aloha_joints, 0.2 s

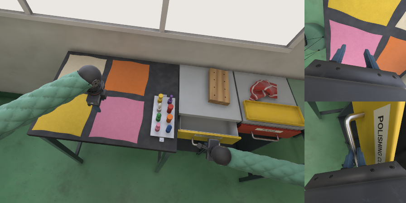R joints 76 53 -107 122 -143 67 -4, 676 -206 746, 47 -1 -88, 88 -1 47, 12. L joints 93 63 -95 106 91 -88 -47, 750 391 981, -1 0 -100, 100 -1 -1, 56. Torso joints 652. Base. Camera 362 160 1709, 51 -2 -86, 8 -99 7
[1.626, 1.092, -1.650, 1.851, 1.583, -1.534, -0.822, 0.51, 1.326, 0.917, -1.862, 2.136, -2.500, 1.173, -0.069, 0.11, 0.652, 0.000, 0.000, 0.000]

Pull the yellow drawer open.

[1.626, 1.092, -1.650, 1.850, 1.583, -1.534, -0.822, 0.51, 1.332, 0.921, -1.874, 2.149, -2.502, 1.175, -0.060, 0.07, 0.652, 0.000, 0.000, 0.000]
